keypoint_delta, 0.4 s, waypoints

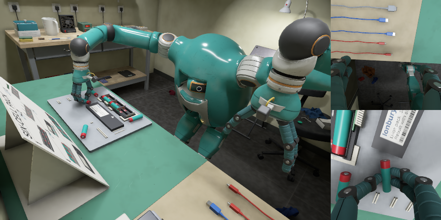R -328 473 800, -2 100 -5, -38 -5 -92, 13, tips 0 -15 145, 12 15 147, -12 15 146. L 240 287 347, 0 100 0, -69 0 72, 126, tips 0 75 145, 12 -74 147, -12 -74 147. Base. Camera 1324, 5 52 85, 99 -10 0

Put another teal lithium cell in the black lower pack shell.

R509471495495500491510502513t500509497i500492497m500493498 L500500500
